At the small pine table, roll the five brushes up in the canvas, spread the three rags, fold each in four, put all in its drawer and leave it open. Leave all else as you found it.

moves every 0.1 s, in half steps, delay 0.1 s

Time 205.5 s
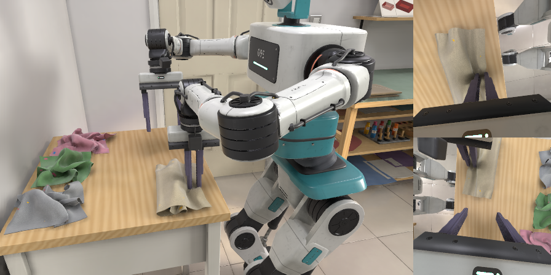C524 R466589467504598483401501483085e475539551 L490614425500600500599500516014e514541354

hold
hold
hold
L499508497500500500497
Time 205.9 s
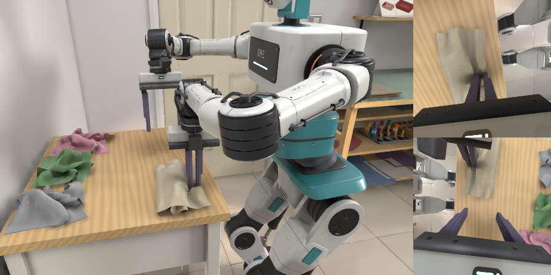C524 R466589467504598483401501483085e475539551 L490614425500600500599500516011e514541354

hold
L501508498500498500503
hold
L501508498498500499497
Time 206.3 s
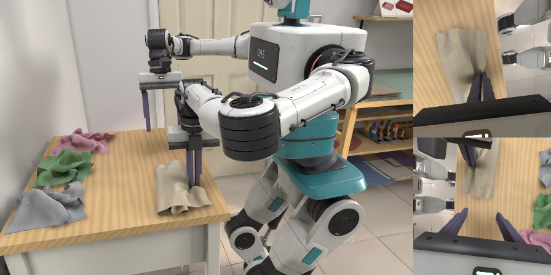C524 R466589467504598483401501483085e475539551 L490614425500600501599500517006e514541353

hold
L501508498500500500497
hold
hold
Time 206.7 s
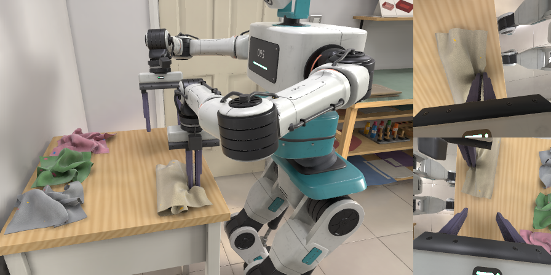C524 R466589467504598483401501483085e475539551 L490614425500600500599500517006e514541354

L501508498498500499505
hold
L503508499500500500495
hold
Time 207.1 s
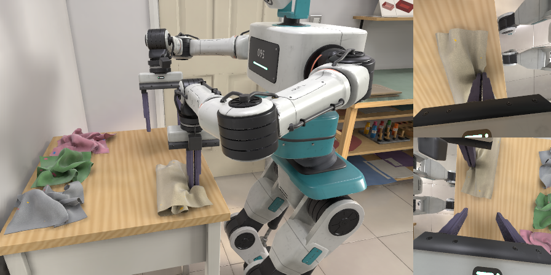C524 R466589467504598483401501483085e475539551 L490614425500600500599500517004e514541354

hold
hold
hold
hold
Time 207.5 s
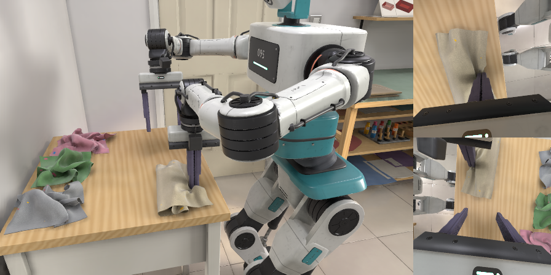C524 R466589467504598483401501483085e475539551 L490614425499600500599501517002e514541354

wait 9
L501502498
L499494497
L497480498
L496468500
L494462499
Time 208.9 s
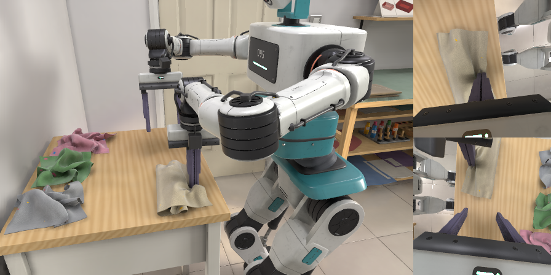C524 R466589467504598483401501483085e475539551 L490613425500600500599500517002e514540353

L492460498
L491462499
L489464498e497474501
Re501492503 L488468497501500498500
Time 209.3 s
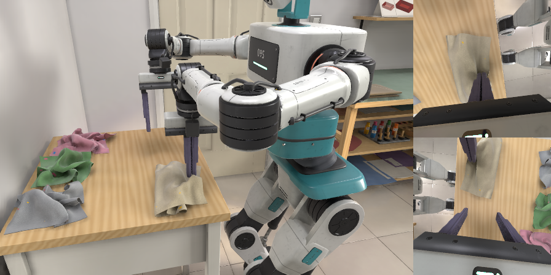C524 R466589467504598483401501483085e475539551 L488604424500600500599500517002e514536353

L483470497
L480470495501500498500
L475470494504500498500
L471470494505500496500
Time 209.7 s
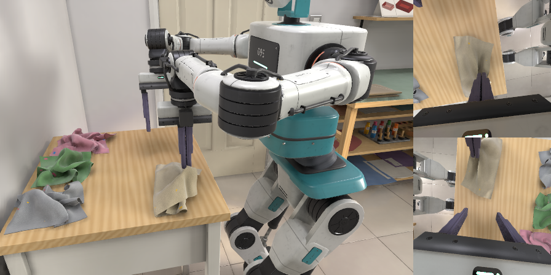C524 R466589467504598483401501483085e475537551 L485596423501600501599499517002e513531354

L469474493505500496500
L469480493505500499500
L469486493505500499500
L466492494505500499500
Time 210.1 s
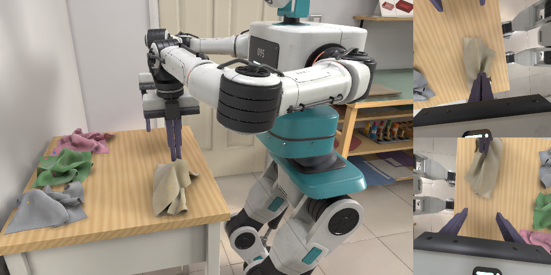C524 R466589467504598483401501483085e475537551 L478591422504600505598496517002e513530354

L466496494505500499500
L466498494505500499500
L464498494505500499500
L461498495505498499500
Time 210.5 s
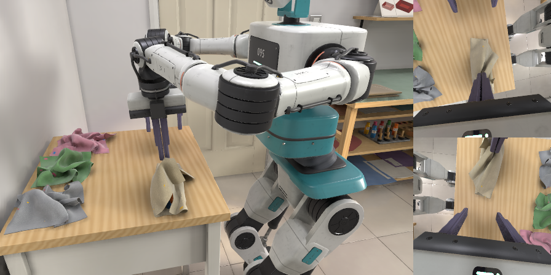C524 R466589467504598483401501483085e475537551 L471589421505599509598493516002e512530355

L461498495505498499500
L464498494507500500500
L464500494507500500500
L462506493508500498500
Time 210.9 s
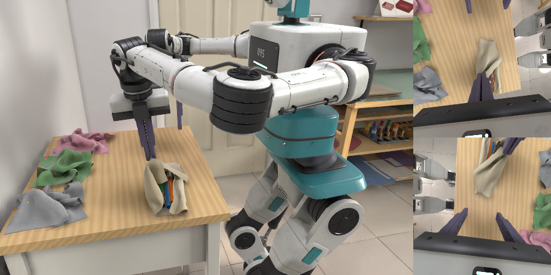C524 R466589467504598483401501483085e475537551 L462589419507599514598491517002e511531357

L462514493508498498500
L459520494508498498500
L459526494508498498500
L464530494508498498500
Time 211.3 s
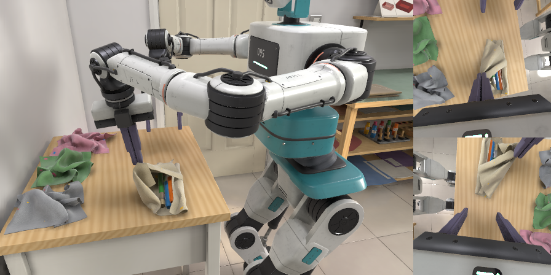C524 R466589467504598483401501483085e475537551 L454591418509597521598487517002e508534360

L466528494508500498500
L474522496505500499500e491504515
L483516497503498499500
L492508498
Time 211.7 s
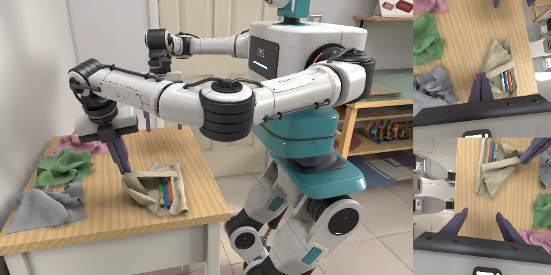C524 R466589467504598483401501483085e475537551 L447597417511596527597484516002e506537364

hold
hold
hold
hold
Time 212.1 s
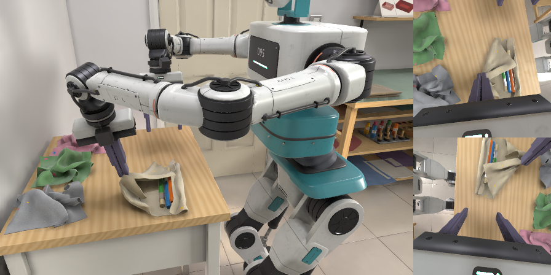C524 R466589467504598483401501483085e475537551 L446598416511596527597484517002e505537365

hold
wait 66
R502500492500500504494
R504500481498498511480
R508500467496498519500
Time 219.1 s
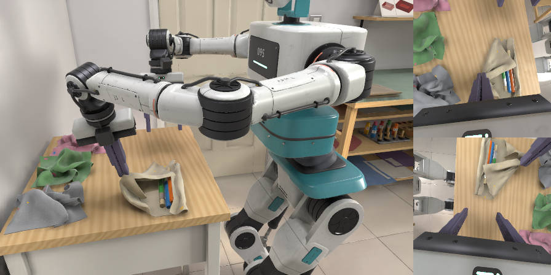C524 R466589466501598483401498483085e475537551 L446598416511596527597484517002e505537365

R512500453494498525463
R516500442493496531500
R518500436494496534469
R520498433494496534500
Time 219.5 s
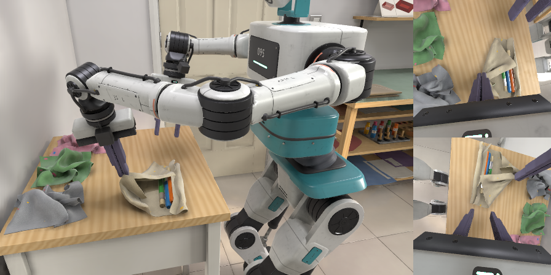C524 R469590455482596478404478481038e473537545 L446598416511596527597484517002e505537365

R518500431493496531489
R515500437493498526500
R514500443495498523493
R510502445497500517500
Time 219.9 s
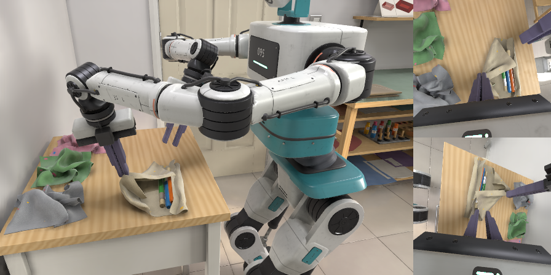C524 R472590442464590474411458481020e470536529 L446598416511596527597484517002e505537365

R503506445497500512495
R495512443500500512500
R489516442500502512494
R487518445499502509500
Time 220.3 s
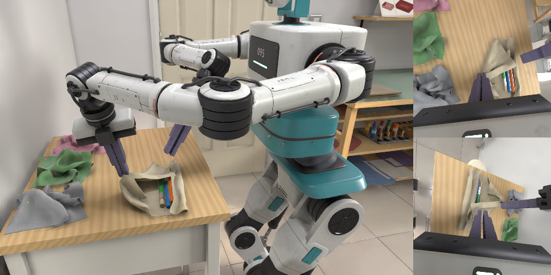C524 R473591430454584473417448481006e470536514 L446598417511596527597484517002e505537365

R482520452500500507500
R481522463500500504500
R483522471500500504500
R485524482
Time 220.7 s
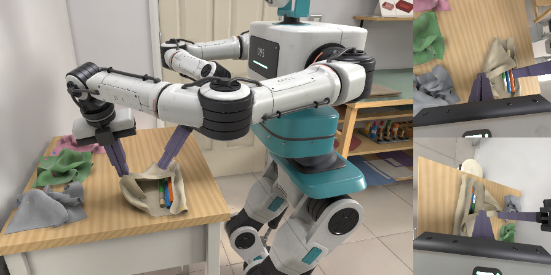C524 R469595419449582474419444482000e472538504 L446598416511596527597484517002e505537365

R485528491
R484532495
R484534495
R487534494
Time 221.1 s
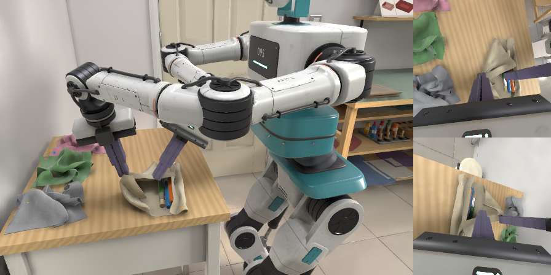C524 R465602416447581474420443482000e472541502 L446598417511596527597484517002e505537365

R489530495
R493522496
R494514499
R498506499
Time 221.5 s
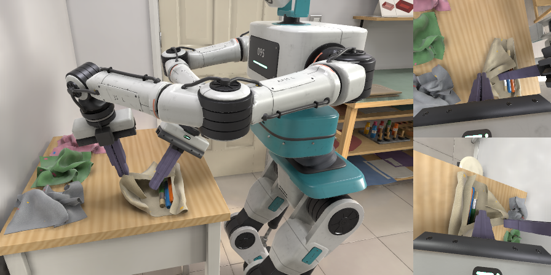C524 R463608415448581474420443482000e473544502 L446598416511596527597484517002e505537365

R500502500
hold
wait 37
R497500505501502498500
R495502511504504498500
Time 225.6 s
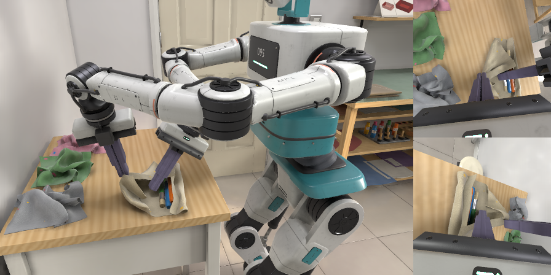C524 R463609415448581474420443482000e473544502 L446598416511596527597484517002e505537365

R494502522509504496500
R491502530512506496500
R487502537511508493500
R486504538512506491500
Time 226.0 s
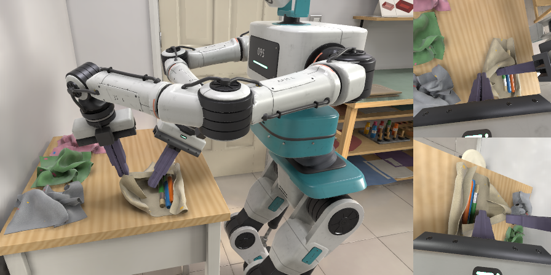C524 R461609420449584482418447481000e473544503 L446598416511596527597484517002e505537365

R486504538511504493500
R488504535507504492500
R488504532505502491500
R486504531503500490500
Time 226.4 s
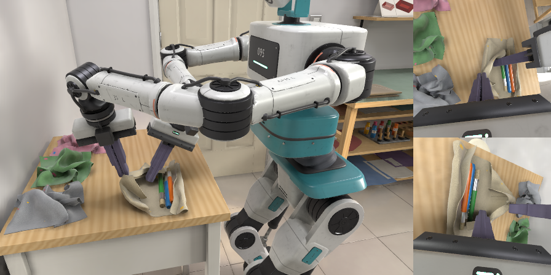C524 R458610428454588489414453481000e471542507 L446598416511596527597484517002e505537365

R482506529502500489500
R481506531502500489500 L497500501
R480506530503500490500 L496502500
R479506527502500492500 L496504500501500503500
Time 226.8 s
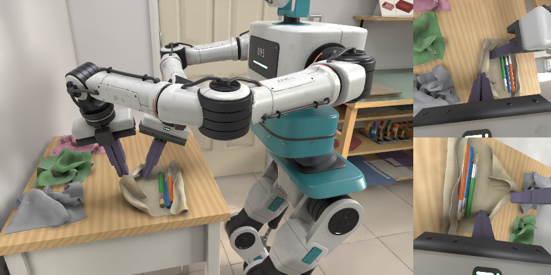C524 R454611435461592491410460480000e470542515 L445599417511596527597484517002e505537365

R478504524502500492500 L494506499500500504500
R478502524502500492500 L492506498500500504500
R477502519501500494500 L492508498500500504500
R476502516501500494500 L492508498500500504500
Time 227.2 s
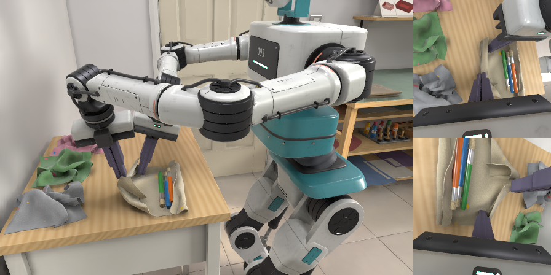C524 R450612440467594493408466479000e470542520 L444600416508596527598487517002e506538365

R475502515501500494500 L490508497497500505500
R473502514501500494500 L490508497497500505500
R471500513501502494500 L491508499500500504500
R470500510500502496500 L492508498500500504500
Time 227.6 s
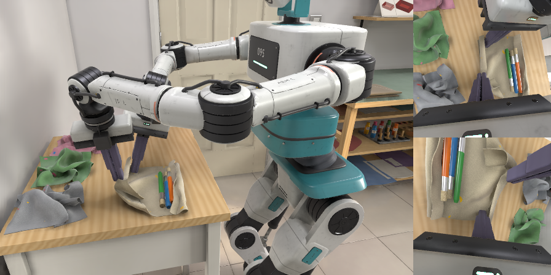C524 R444613444472596494407471479000e470542522 L442601416505597525598491517002e506538365

R470500510500500496500 L492506498500500504500
R470502510 L491506499500500504500
R470500510501500498500 L492504498500500504500
R469500512 L494504499498500503500
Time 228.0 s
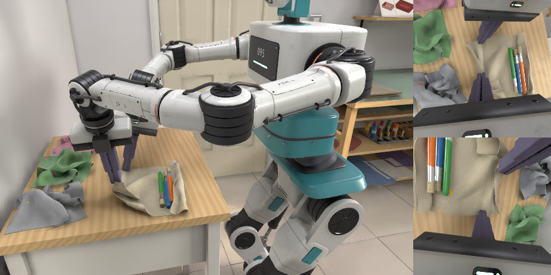C524 R437613446474596494406474479000e470542523 L440603415501597525598494517002e506539364

R467500513
R466500514 L497502501499500502500
R465498516
R466498514
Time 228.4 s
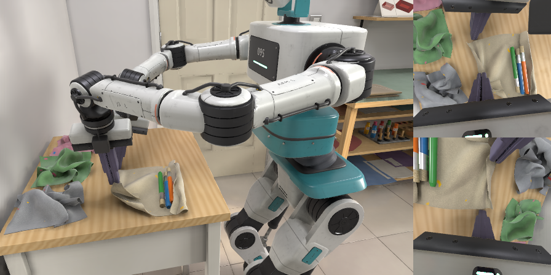C524 R431613448475597495406474479000e470541524 L439604415500597524598496517002e506539364

R472498511
R480500509
R490500505
hold
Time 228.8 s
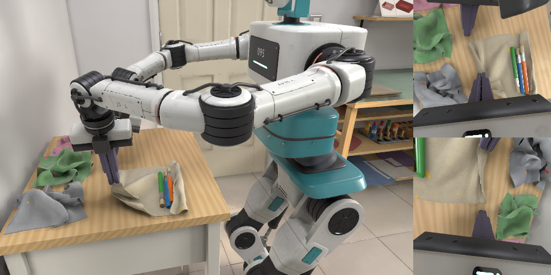C524 R424612451475597494406474479000e470541524 L439604415500597524598496517002e506539364

hold
R499490497500500500514
R500480496500500500520
R501470494
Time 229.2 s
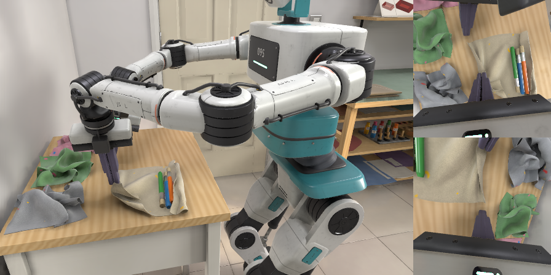C524 R424611451475597494406474479000e470541524 L439604415500597524598496517002e506539364

R502464492500500500524
R502468492
R502476489501500498505
R504486481499500495500
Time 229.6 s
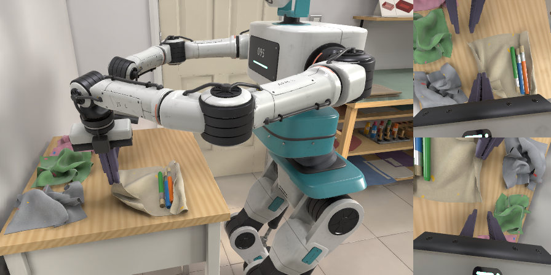C524 R425604449475597494406474479035e469538523 L439604415500597524598496517002e506539364

R506496471496502488504
R506502466493504481500
R508502460492504479500
R507500465493502481500
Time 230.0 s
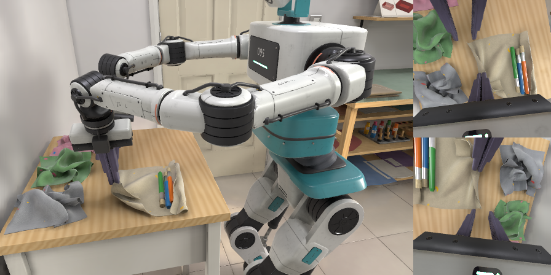C524 R426603443485599491403484482039e470537517 L439604415500597524598496517002e506539364

R506500471494502487500
R503508483497502493500
R502520492499500497504
R500530496
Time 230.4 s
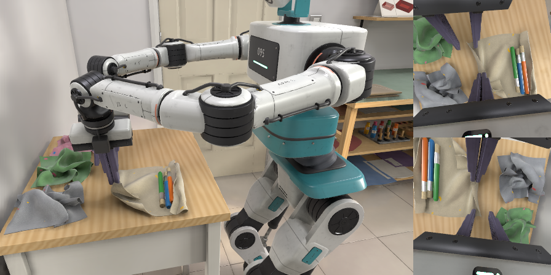C524 R427604438494599488402492483039e470538510 L439604415500597524598496517002e506539364

R500536496
R499532497499500502497
R499524497
R500512500
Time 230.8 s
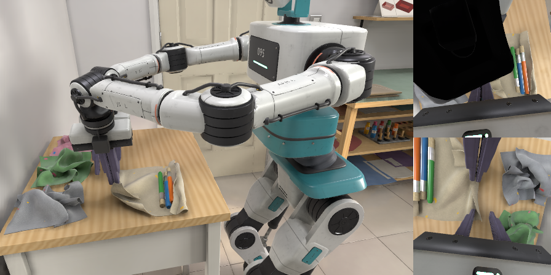C524 R427611437494599488402492483042e471542509 L439604415500597524598496517002e506539364

R500504500
hold
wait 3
R501500503500500500493
R503500507500500500482
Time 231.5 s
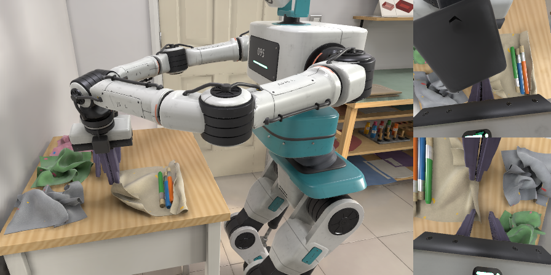C524 R427612437494599488402492483040e471543509 L439604415500597524598496517002e506539364

R503502507
R503502507500500500471
R502500504
hold
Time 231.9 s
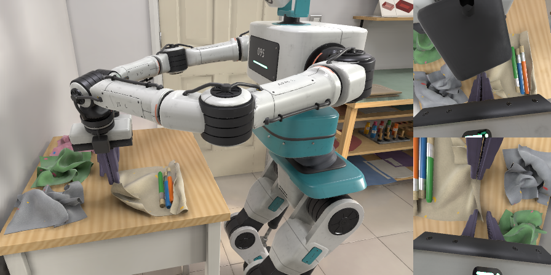C524 R428613438494599488402491483025e471543511 L439604415500597524598496517002e506539364

R503500499
R502500501501500498494
R500500500501500498494
hold
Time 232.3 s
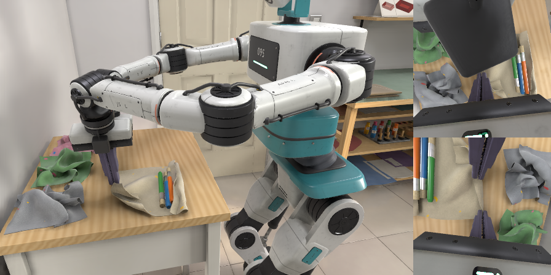C524 R428612438494599488402492483002e471543511 L439604415500597524598496517002e506539364

hold
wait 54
L496504500
L492510498
L488514497
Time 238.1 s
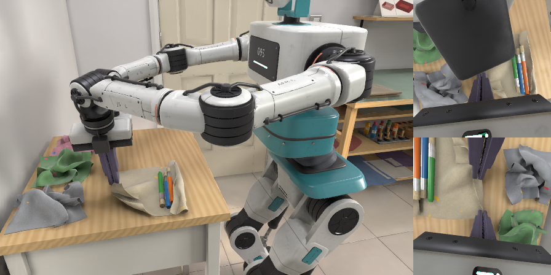C524 R428612438494599488402492483002e471543511 L439604415500597524598496517002e506539364

L486516496
L485516498
L487512499500500500514
L489506498500500500507
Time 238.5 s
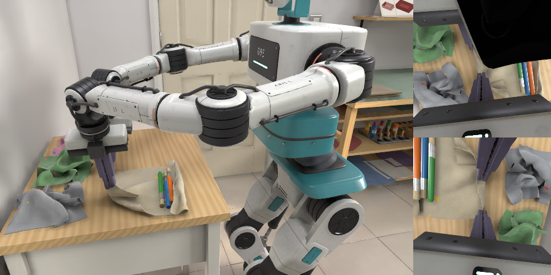C524 R428612438494599488402492483002e471543511 L437607414500597524598496517002e505541367

L492502498502500501514
L494500499
L494500499499500502503
L494494499
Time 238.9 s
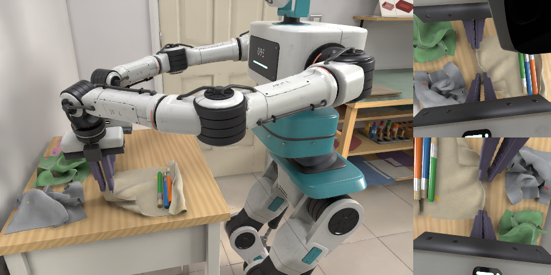C524 R428612438494599488402492483002e471543511 L434608414500597525598496517016e504541368

L496488495
L497480493
L498474492
L498470492
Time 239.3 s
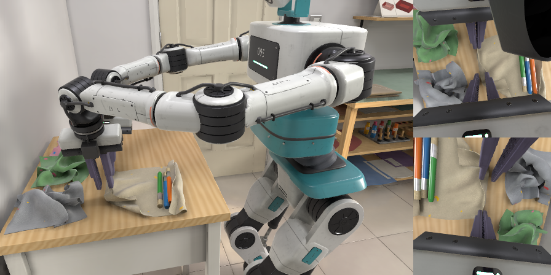C524 R428612438494599488402492483002e471543511 L433606413499597525598496517018e504540369

L501470491500500500505
L514472488498500499500
L531474484494500499508
L550472479490500501500e525476454
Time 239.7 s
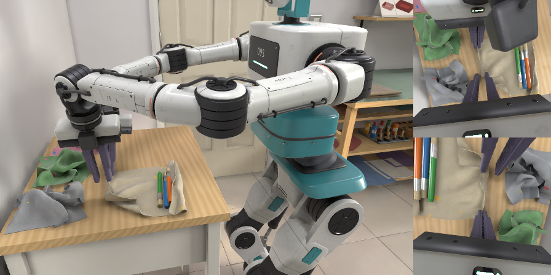C524 R428612438494599488402492483002e471543511 L434599411499597524598496517018e504537367

L566472477487502502508
L574474475486502501500
L571478475486500501500
L555482482489500498500
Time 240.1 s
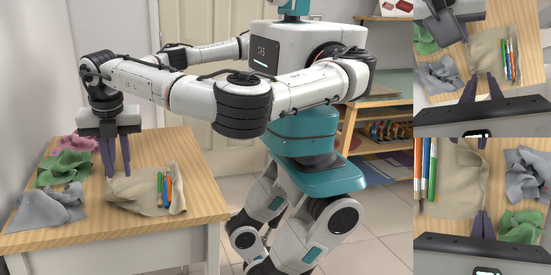C524 R428612438494599488402492483002e471542510 L448593406498599515599500517029e512533355

L538488488492500498500
L520496494
hold
hold
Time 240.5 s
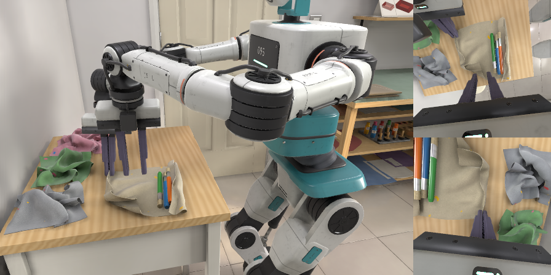C524 R428612438494599488402492483002e471542511 L456590403498600508599501517029e516531350

L499500502
hold
hold
L506502506500500500506
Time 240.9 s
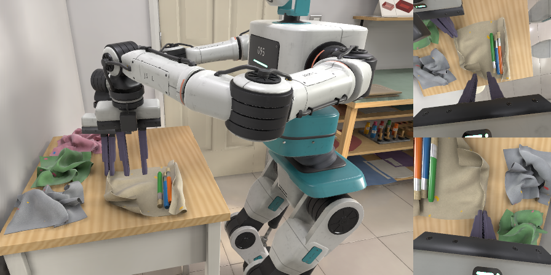C524 R428612438494599488402492483002e471542511 L457590403498600509599500517029e516531351

L515506514500500500520
L529510522
Re498500499 L536512529502502501536e507500492
L541516537
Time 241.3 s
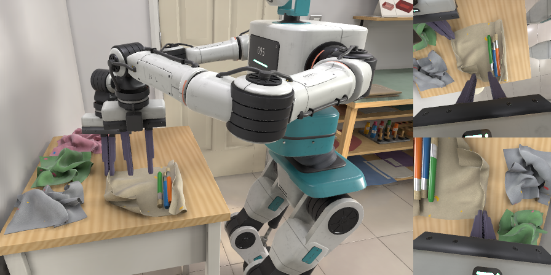C524 R428612438494599488402492483002e471542511 L460591406498600508599500517046e517532350

L546520540503502499513
L546522540
L540522534500500500506
L529524529500500500500
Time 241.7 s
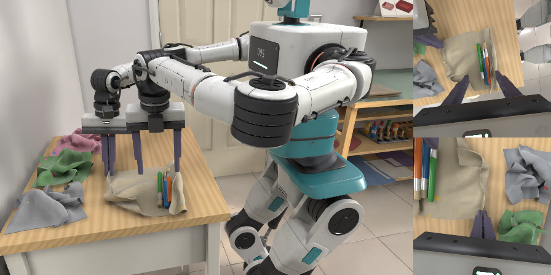C524 R428612438494599488402492483002e471542511 L470595414498599510599501515078e518533349

L519524523
L509528512
L501532505
L500536504
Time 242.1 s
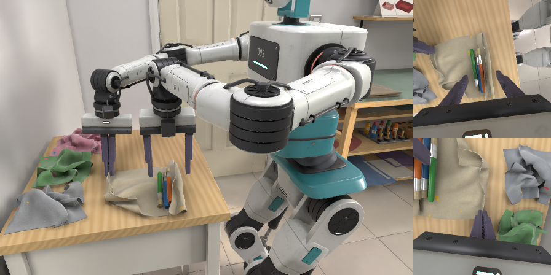C524 R428612438494599488402492483002e471542511 L474600419497600510599501515084e517536350

L500538504
L498538503
L498534503
L499526502
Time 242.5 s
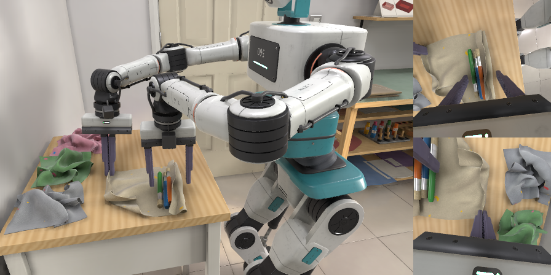C524 R428612438494599488402492483002e471542511 L474609420498599510599501515084e517540351

L499518502
Le501498498
L500502500
hold
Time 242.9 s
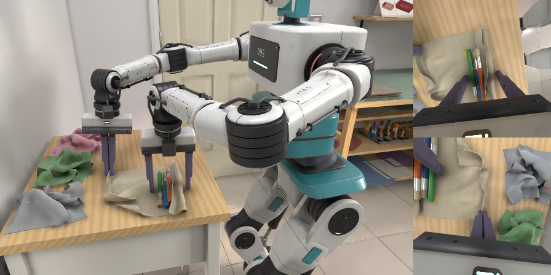C524 R428612438494599488402492483002e471542511 L474613421498599510599501515084e517542351

hold
L500500500500502500497
hold
hold
hold
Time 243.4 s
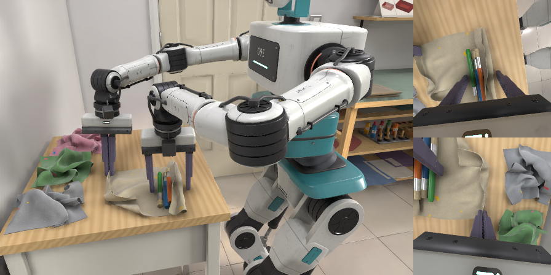C524 R428612438494599488402492483002e471542511 L474613421498599510599501515081e517541351

L500500500500500500497
hold
L500500500500500500497
hold
